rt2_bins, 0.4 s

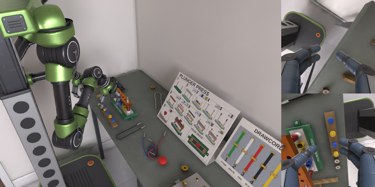R 306 -68 888, 0 0 -100, -100 9 0, 47, tips 0 -33 145, 12 31 146, -12 31 147. L 217 248 810, 0 0 -100, 91 41 0, 33, tips 0 26 146, 12 -25 146, -12 -25 146. Base. Camera -43 -1072 1679, 39 72 -57, 87 -50 -4

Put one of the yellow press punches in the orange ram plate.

0 123 125 115 128 127 127 160 128 128 128 128 128 128 128 128 128 128 128 128 128 128 128 189 128 128 128 128 128 128 128 128 128 128 128 128
